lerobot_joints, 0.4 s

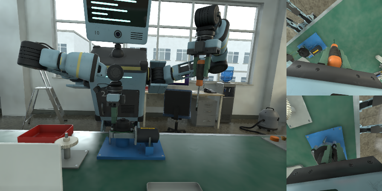R joints 131 11 -98 114 -82 80 13, 364 17 110, 0 0 -100, -100 2 0, 16. L joints 150 64 -87 103 113 -115 -1, 430 362 329, -1 -1 -100, 72 69 -1, 29. Torso joints 374. Base. Camera 995 108 318, -99 5 -15, 5 100 4
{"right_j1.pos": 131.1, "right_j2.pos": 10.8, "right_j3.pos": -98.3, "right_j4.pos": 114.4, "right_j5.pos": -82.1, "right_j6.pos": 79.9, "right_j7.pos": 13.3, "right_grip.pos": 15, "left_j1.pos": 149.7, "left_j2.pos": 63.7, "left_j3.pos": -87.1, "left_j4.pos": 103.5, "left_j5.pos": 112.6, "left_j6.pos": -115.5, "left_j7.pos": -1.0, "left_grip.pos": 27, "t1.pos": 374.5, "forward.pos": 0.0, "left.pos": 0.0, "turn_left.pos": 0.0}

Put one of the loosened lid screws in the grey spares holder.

{"right_j1.pos": 130.8, "right_j2.pos": 10.6, "right_j3.pos": -98.7, "right_j4.pos": 114.3, "right_j5.pos": -82.7, "right_j6.pos": 79.7, "right_j7.pos": 13.5, "right_grip.pos": 15, "left_j1.pos": 149.7, "left_j2.pos": 63.7, "left_j3.pos": -87.0, "left_j4.pos": 103.4, "left_j5.pos": 112.6, "left_j6.pos": -115.5, "left_j7.pos": -1.0, "left_grip.pos": 0, "t1.pos": 374.5, "forward.pos": -0.1, "left.pos": 0.2, "turn_left.pos": 0.0}
